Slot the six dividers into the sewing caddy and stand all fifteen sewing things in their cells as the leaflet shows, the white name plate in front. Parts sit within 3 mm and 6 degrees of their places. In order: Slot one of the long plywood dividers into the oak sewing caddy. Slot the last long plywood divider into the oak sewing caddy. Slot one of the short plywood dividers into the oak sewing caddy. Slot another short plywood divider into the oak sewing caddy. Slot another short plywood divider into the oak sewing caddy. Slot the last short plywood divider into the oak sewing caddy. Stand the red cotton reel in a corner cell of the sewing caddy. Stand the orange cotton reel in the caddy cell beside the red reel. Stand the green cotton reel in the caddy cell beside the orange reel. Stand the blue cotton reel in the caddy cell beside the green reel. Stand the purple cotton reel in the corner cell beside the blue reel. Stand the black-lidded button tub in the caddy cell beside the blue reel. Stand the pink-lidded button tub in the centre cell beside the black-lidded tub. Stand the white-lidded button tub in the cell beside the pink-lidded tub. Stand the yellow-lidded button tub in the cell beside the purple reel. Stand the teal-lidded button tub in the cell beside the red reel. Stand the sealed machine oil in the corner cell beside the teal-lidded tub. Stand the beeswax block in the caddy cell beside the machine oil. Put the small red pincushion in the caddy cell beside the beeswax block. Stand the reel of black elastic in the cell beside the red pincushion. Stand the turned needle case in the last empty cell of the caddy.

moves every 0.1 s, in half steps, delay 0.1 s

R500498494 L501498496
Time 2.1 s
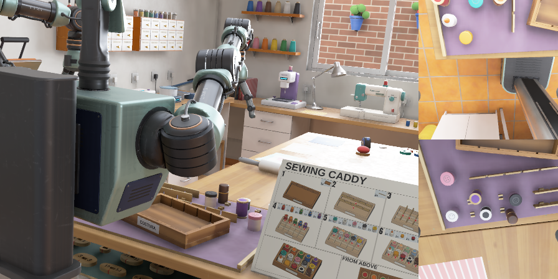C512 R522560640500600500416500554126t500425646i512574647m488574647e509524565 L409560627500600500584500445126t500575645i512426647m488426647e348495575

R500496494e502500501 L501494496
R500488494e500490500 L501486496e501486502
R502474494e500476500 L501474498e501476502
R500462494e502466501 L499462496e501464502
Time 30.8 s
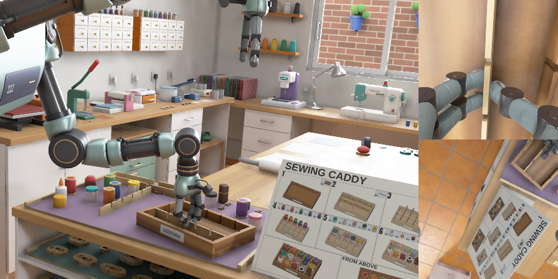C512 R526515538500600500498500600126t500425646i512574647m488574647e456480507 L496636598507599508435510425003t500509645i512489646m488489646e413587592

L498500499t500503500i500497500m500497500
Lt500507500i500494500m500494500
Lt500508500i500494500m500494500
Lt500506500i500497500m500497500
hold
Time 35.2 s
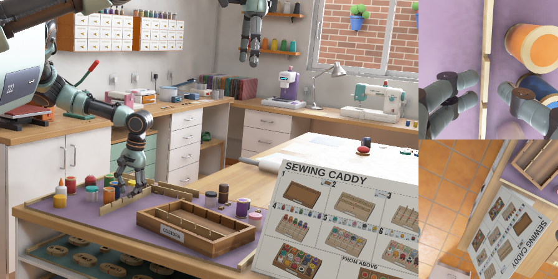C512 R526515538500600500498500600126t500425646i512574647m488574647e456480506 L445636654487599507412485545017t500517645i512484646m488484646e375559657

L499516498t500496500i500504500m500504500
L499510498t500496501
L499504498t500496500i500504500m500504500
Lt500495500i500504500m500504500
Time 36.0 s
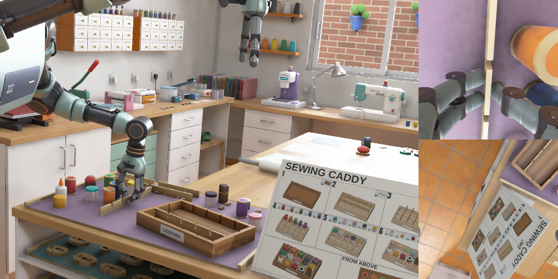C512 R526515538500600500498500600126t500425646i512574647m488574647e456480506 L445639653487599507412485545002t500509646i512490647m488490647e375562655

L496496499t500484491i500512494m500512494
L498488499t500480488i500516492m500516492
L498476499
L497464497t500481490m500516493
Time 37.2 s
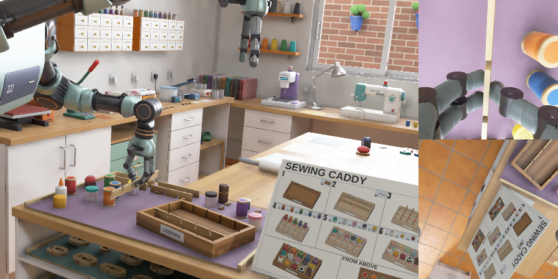C512 R526515538500600500498500600126t500425646i512574647m488574647e456480506 L454623647488599506408487536000t500507645i512491646m488491646e382561657

L547488463503462490500
L545490464503462490500
L545490462502462492500
L545490462500464492500
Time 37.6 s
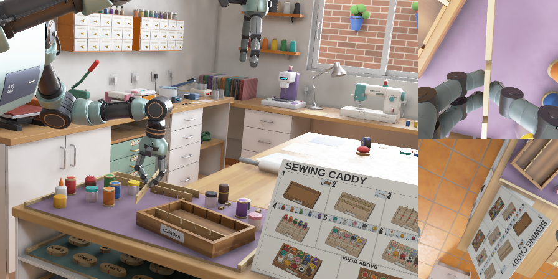C512 R526515538500600500498500600126t500425646i512574647m488574647e456480507 L466620639493600505401493507000t500507645i512491646m488491646e392574643

L545490464500462492500
L545492464500462492500
L545492462500462492500
L545490462500462492500
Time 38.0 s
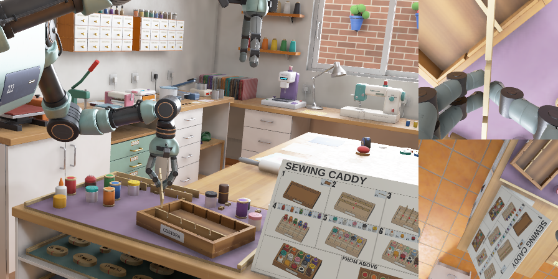C512 R526515538500600500498500600126t500425646i512574647m488574647e456480507 L476619631497600503402498480000t500507645i512491646m488491646e401580633

L545490464498464491500
L545490462498462493500
L545490462498462493500
L547490463498462493500
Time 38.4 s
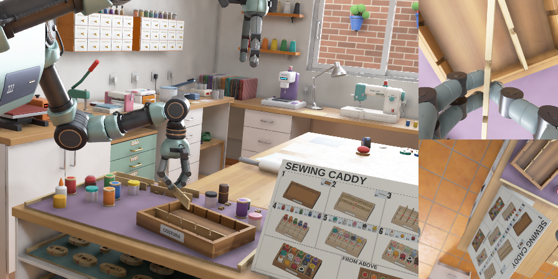C512 R526515538500600500498500600126t500425646i512574647m488574647e456480507 L484618625501600502409502458000t500507645i512491646m488491646e407582626

L547492463498462491500
L550492459496462491500
L553494456496464493500
L557496455497472495500
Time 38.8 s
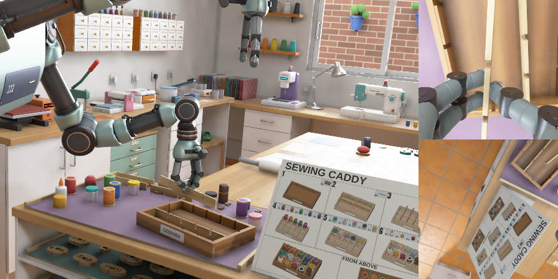C512 R526515538500600500498500600126t500425646i512574647m488574647e456480507 L494617618506600501424505435000t500507645i512491646m488491646e415583616

L552504458499482498500
L537520470
L519532484501498498500
L506534493
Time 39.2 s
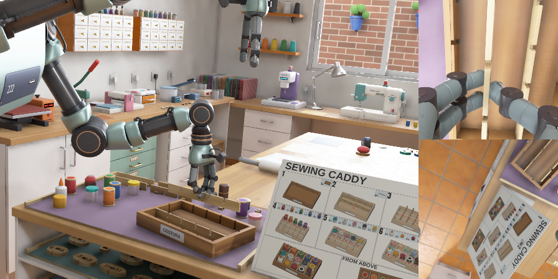C512 R526515538500600500498500600126t500425646i512574647m488574647e456480507 L505618610508600500435505424000t500507645i512491646m488491646e424581607

L499526498
L496516499
hold
hold
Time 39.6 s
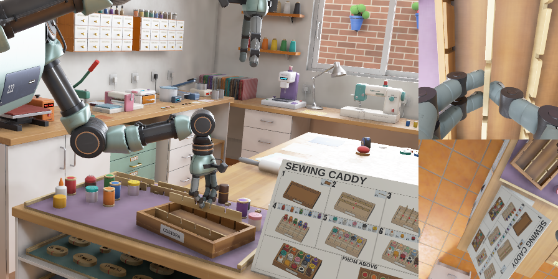C512 R526515538500600500498500600126t500425646i512574647m488574647e456480507 L506625609508600500435506424000t500507645i512491646m488491646e423581605

hold
L497500497
L495504497501498498500
L495508497
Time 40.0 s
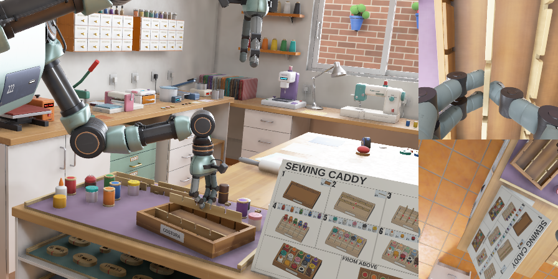C512 R526515538500600500498500600126t500425646i512574647m488574647e456480507 L506625609508600500435506424000t500507645i512491646m488491646e423582605

L495508497501500496500t500482491i500516492m500516492
L497506497
L495504495502500499500
L495500495502498501500
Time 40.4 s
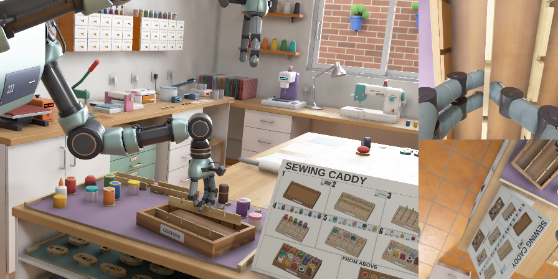C512 R526515538500600500498500600126t500425646i512574647m488574647e456480507 L506627609510599501435507424000t500507645i512491646m488491646e421583604

L493500494
L495502497
L494506498503502503500
L496508501505502505500
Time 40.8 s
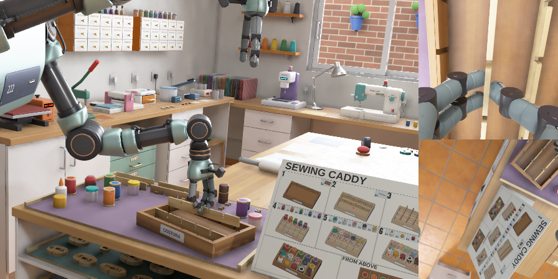C512 R526515538500600500498500600126t500425646i512574647m488574647e456480507 L505628608510600502436508424000t500507645i512491646m488491646e421583604

L498506501505500505500
L498504501505500505500
L498502501
L497500503501498502500
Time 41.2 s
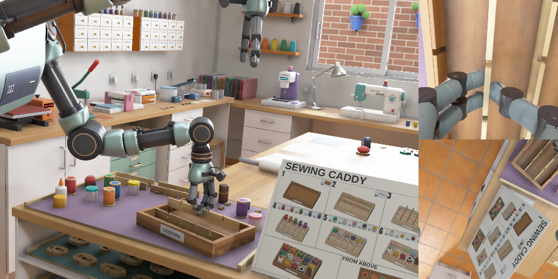C512 R526515538500600500498500600126t500425646i512574647m488574647e456480507 L505629608506600505435507424000t500507645i512491646m488491646e422582602

L499500504
L499500504
L499500504
L498500501
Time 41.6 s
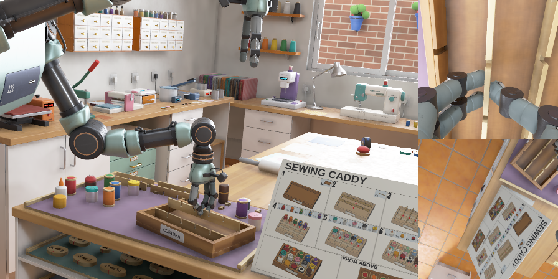C512 R526515538500600500498500600126t500425646i512574647m488574647e456480507 L506630609505600505435507424000t500507645i512491646m488491646e423582602

L497504497
hold
L497502497
L499498498500502500500
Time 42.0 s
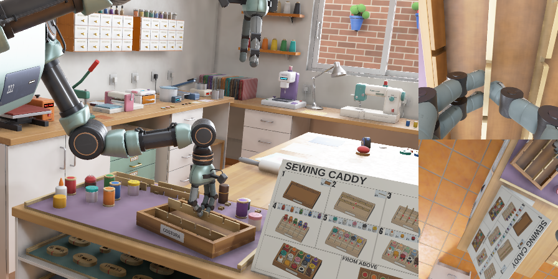C512 R526515538500600500498500600126t500425646i512574647m488574647e456480507 L506631609505600505435507424000t500507645i512491646m488491646e423582602

hold
hold
L498500499
L498504499
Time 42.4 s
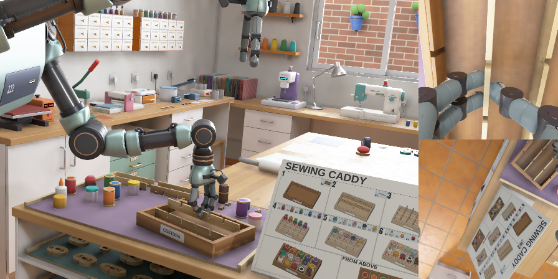C512 R526515538500600500498500600126t500425646i512574647m488574647e456480507 L506631609505600505435507425000t500507645i512491646m488491646e423582602

L499508498
L499510498
L497510497
L496510499
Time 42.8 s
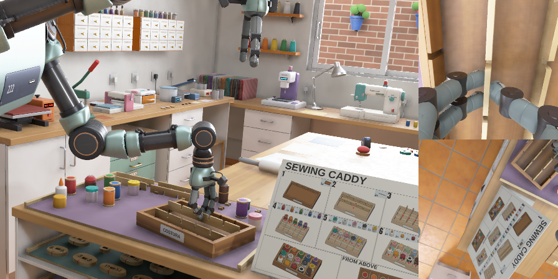C512 R526515538500600500498500600126t500425646i512574647m488574647e456480507 L506633609505600505435507425000t500507645i512491646m488491646e423582602

L498510499
L498510499
L499506498t500491496i500508497m500508497
Lt500499500i500501500m500501500
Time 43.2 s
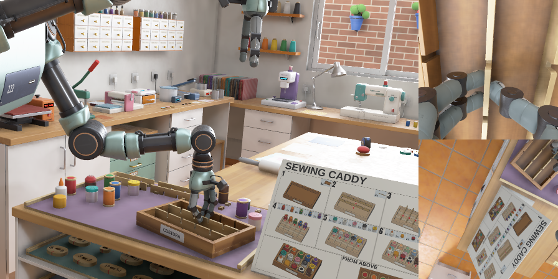C512 R526515538500600500498500600126t500425646i512574647m488574647e456480507 L506636609505600505435507425000t500507645i512491646m488491646e423582601

Lt500501500i500498500m500498500
Lt500503500i500497500m500497500
Lt500504499i500497499m500497499
Lt500508500i500494500m500494500
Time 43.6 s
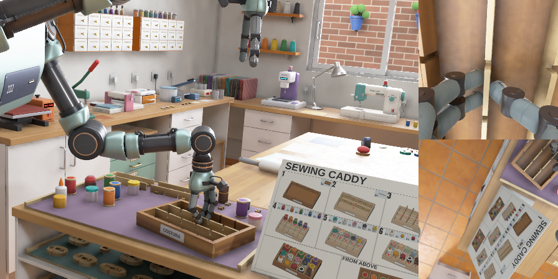C512 R526515538500600500498500600126t500425646i512574647m488574647e456480507 L506636609505600505435507425004t500509645i512489646m488489647e423582601

Li500495500m500495500
Li500497501m500497501
Lm500499500
hold
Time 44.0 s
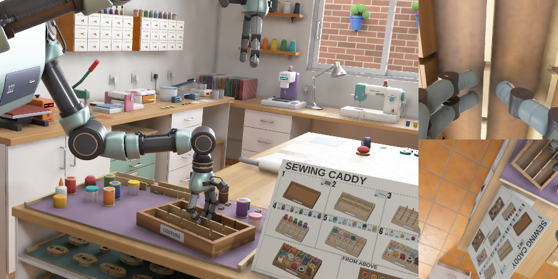C512 R526515538500600500498500600126t500425646i512574647m488574647e456480507 L506636608505600505435507425017t500517645i512484647m488484646e423582601

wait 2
L498482499
L496464501
L493452513
L487452527
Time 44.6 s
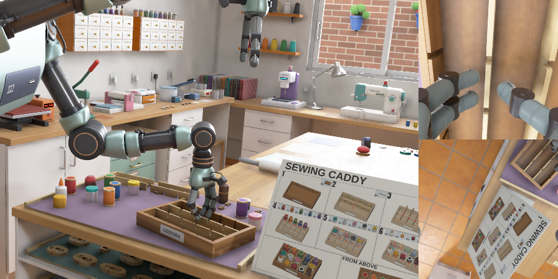C512 R526515538500600500498500600126t500425646i512574647m488574647e456480507 L505630609505600505435507425017t500517645i512484647m488484646e423582603

L477460556500498500500
L469476579500494500500
L463490594500492500500
L462498596500490500500
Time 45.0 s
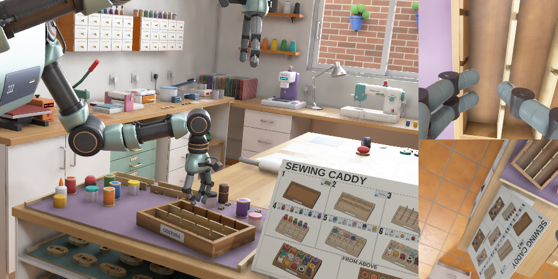C512 R526515538500600500498500600126t500425646i512574647m488574647e456480507 L501625621505600505437507423017t500517645i512484647m488484646e420582611

L460502597500488500500
L460504595500488500500
L460506597502488501500
L460506597502486501500
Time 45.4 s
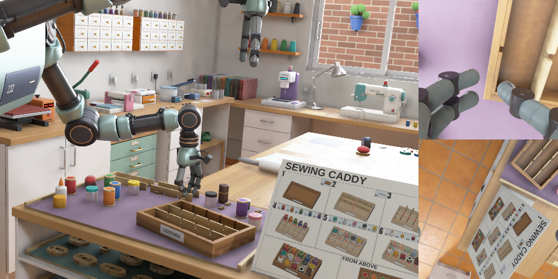C512 R526515538500600500498500600126t500425646i512574647m488574647e456480507 L493626642505600506443507418017t500517645i512484647m488484646e412578629

L459506601500486500500
L458504603500488500500
L461506599500488500500
L463510594500490500500
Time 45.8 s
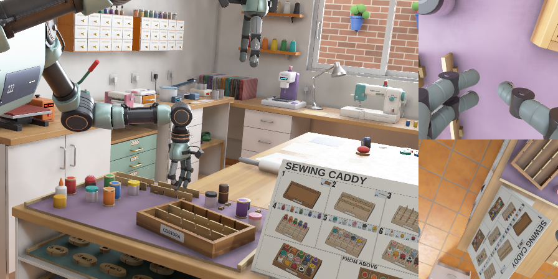C512 R526515538500600500498500600126t500425646i512574647m488574647e456480506 L484628665503600506452507413017t500517645i512484647m488484646e403569647

L466514582501494498500
L472514565502496499500
L481514540
L489512520
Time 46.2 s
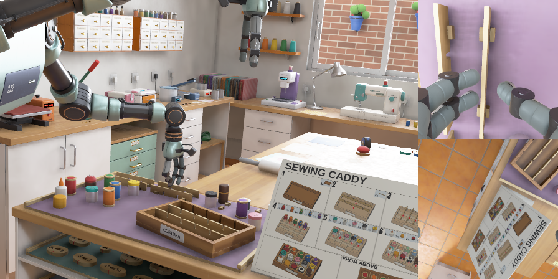C512 R526515538500600500498500600126t500425646i512574647m488574647e456480506 L479632680503600507455508411017t500517645i512484647m488484646e401564652

L495506505
hold
L499498498
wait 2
L497508497
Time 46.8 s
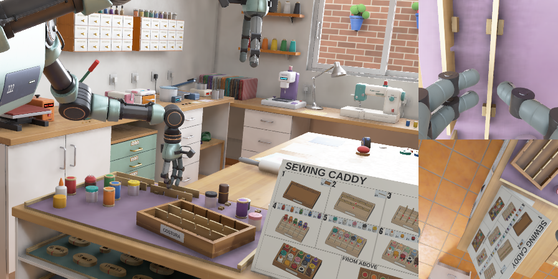C512 R526515538500600500498500600126t500425646i512574647m488574647e456480506 L478633681503600507455508411017t500517645i512484647m488484646e401564652

L497518497500502500500
L497524497
L499520498t500496500i500505500m500504500
L499516498t500495500i500506500
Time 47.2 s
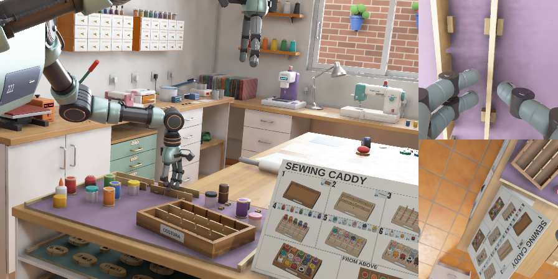C512 R526515538500600500498500600126t500425646i512574647m488574647e456480506 L478636681503600507454508411017t500517645i512484647m488484646e401566651

L498510499m500504500
Lt500495500i500506499m500504500
Lt500495500i500506499m500504500
Lt500495500i500506500m500504500
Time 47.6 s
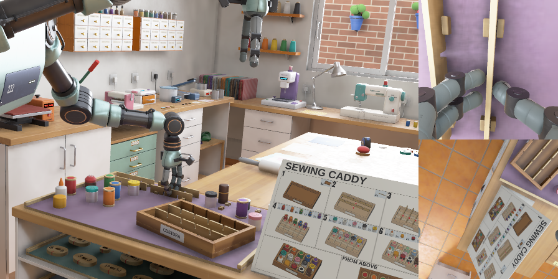C512 R526515538500600500498500600126t500425646i512574647m488574647e456480506 L478639681503600507454508411005t500511645i512490647m488488646e402567649

Lt500501500i500500499m500505500
Li500500499m500505500
L497498497t500495498i500505498m500502499
L497496497t500485494i500511497m500506497
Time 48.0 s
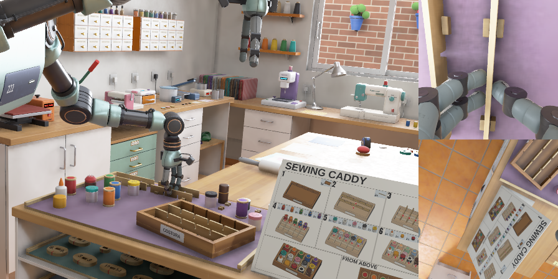C512 R526515538500600500498500600126t500425646i512574647m488574647e456480506 L478639681503600507454508411004t500512646i512491646m488492647e402567649

L497482497t500478490i500516494m500511494
L499466498t500478488i500518491m500515492
L499446496t500479489
L499436489
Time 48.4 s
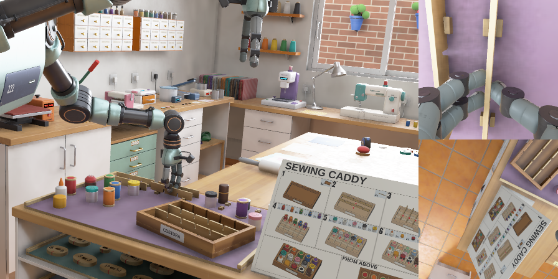C512 R526515538500600500498500600126t500425646i512574647m488574647e456480506 L478635680503600507454508411000t500509645i512493647m488492646e401565652

L501438471500506500500
L503454451498514501500
L505468443498524501500
L505480443497532503500
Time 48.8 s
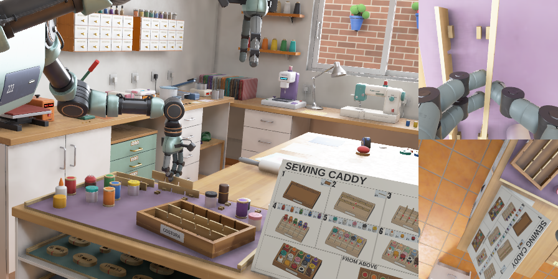C512 R526515538500600500498500600126t500425646i512574647m488574647e456480506 L479625675504600507450508414000t500509645i512493647m488492646e399563654

L505488450497538503500
L503490457498540501500
L502492461498540501500
L502494461498538501500
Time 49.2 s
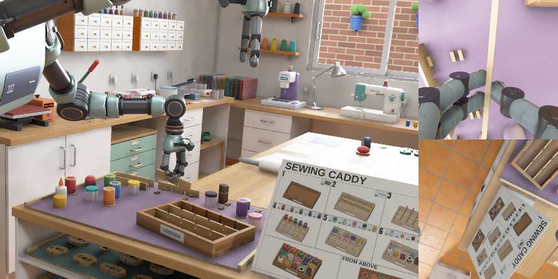C512 R526515538500600500498500600126t500425646i512574647m488574647e456480506 L480623665503600504430505429000t500509645i512493647m488492646e399565652

L504494460498538501500
L502494459498538501500
L502494459498538501500
L502494461498538501500
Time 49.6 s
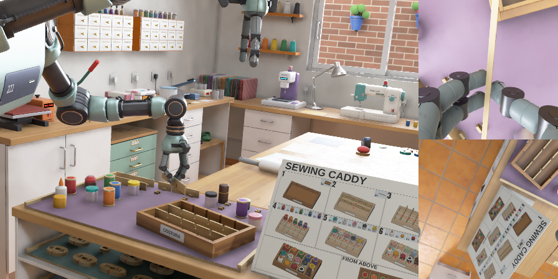C512 R526515538500600500498500600126t500425646i512574647m488574647e456480506 L481622656503600501412503453000t500509645i512493647m488492646e400568648

L502494461498538501500
L502496459496538499500
L502496459496538499500
L502494459498538499500t500480489i500519490
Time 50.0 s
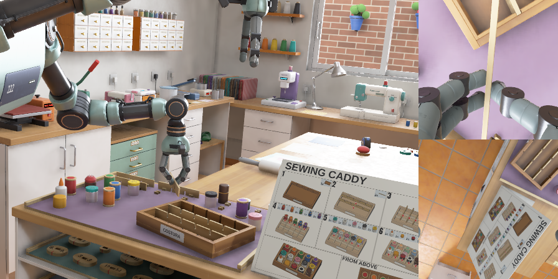C512 R526515538500600500498500600126t500425646i512574647m488574647e456480506 L482621648503600498402502479000t500509645i512493647m488492646e401571644

L502494459498538499500
L502494459498538499500
L504494462496538499500
L502496459496538499500
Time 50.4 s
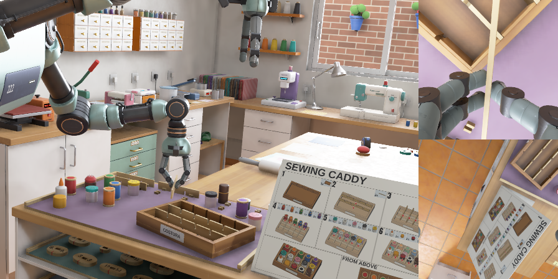C512 R526515538500600500498500600126t500425646i512574647m488574647e456480506 L483621640502600496400502506000t500509645i512493647m488492646e403575640

L502496461496538499500
L502496461499538498500
L502494459499538498500
L502494459497538497500
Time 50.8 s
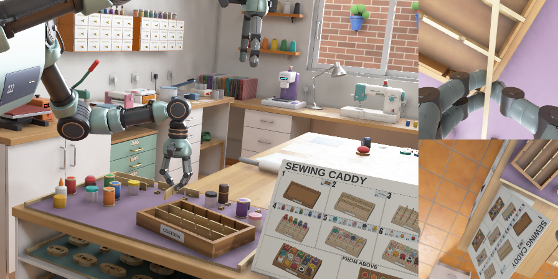C512 R526515538500600500498500600126t500425646i512574647m488574647e456480507 L484620633502600494406504533000t500509645i512493647m488492646e405578635

L503494457497538497500
L504494455497536497500
L505494450499532498500
L505496452499526498500
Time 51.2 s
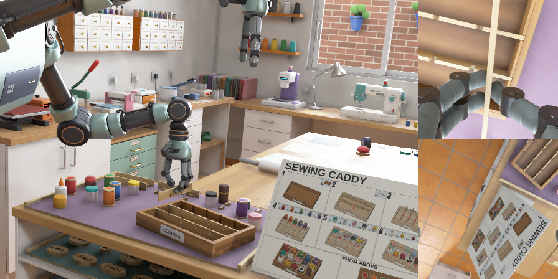C512 R526515538500600500498500600126t500425646i512574647m488574647e456480507 L485620625502600491416506554000t500509645i512493647m488492646e406580630

L502508459498518499500
L501520473500508500500
L500526485
L497526495
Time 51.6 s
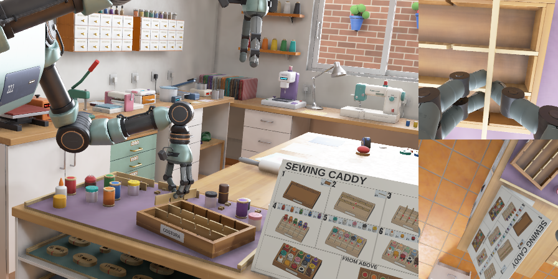C512 R526515538500600500498500600126t500425646i512574647m488574647e456480507 L486622617501599490424507565000t500509645i512493647m488492646e408583623

L496514499
L496504499
hold
hold
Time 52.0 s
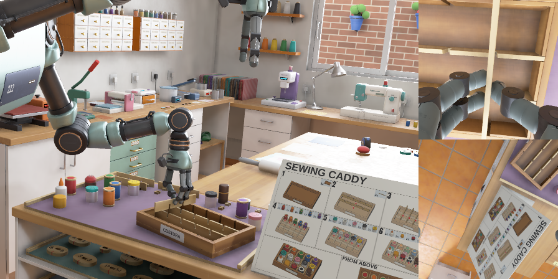C512 R526515538500600500498500600126t500425646i512574647m488574647e456480507 L486625617501600490424507565000t500509645i512493647m488492646e407583621

L499500498
L498504499498498501500
L498508499495496503500
L498508501495496503500t500481490i500520489m500514493
L496504501498496501500
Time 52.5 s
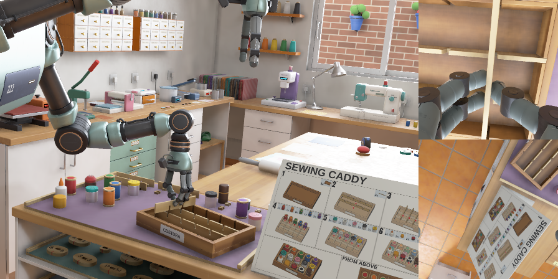C512 R526515538500600500498500600126t500425646i512574647m488574647e456480507 L486627617500599488423508563000t500509645i512493647m488492646e408583622

L496502501
L494500500500498500500
L495502503
L498504501503500497500
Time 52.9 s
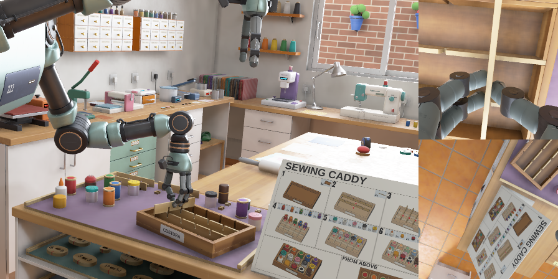C512 R526515538500600500498500600126t500425646i512574647m488574647e456480507 L486628617500599487422508562000t500509645i512493646m488492646e407583622

L500504500505502495500
L501502498505502495500
L501500498
L501500498503500497500
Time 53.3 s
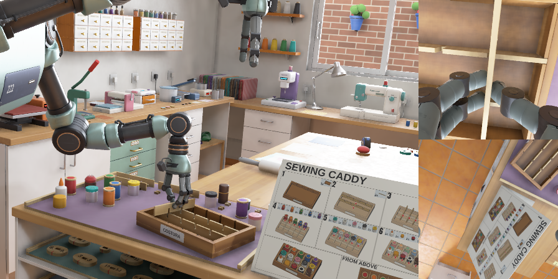C512 R526515538500600500498500600126t500425646i512574647m488574647e456480507 L486629618502599490422508563000t500509645i512493646m488492646e406584621

L502500499
L503500497502498499500
L503500497502498499500
hold
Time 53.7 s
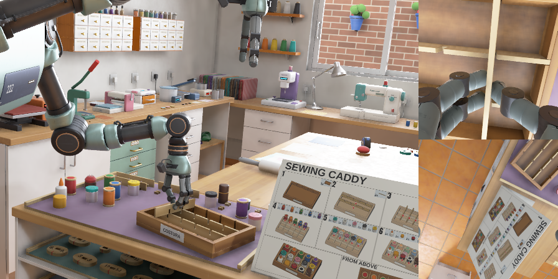C512 R526515538500600500498500600126t500425646i512574647m488574647e456480507 L486629617503600491422508562000t500509645i512493646m488492646e406584621

L501500498
L497502497501502498500
L497504497
L497502497500502500500
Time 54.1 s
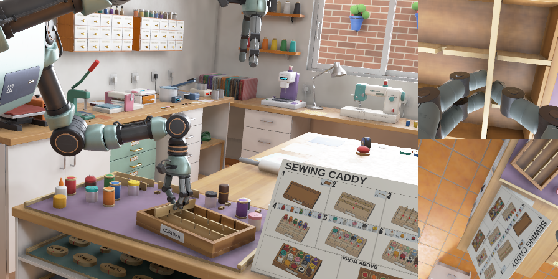C512 R526515538500600500498500600126t500425646i512574647m488574647e456480507 L486630617504600492422508562000t500509645i512493646m488492646e405584620

hold
hold
L497500497
L497504497
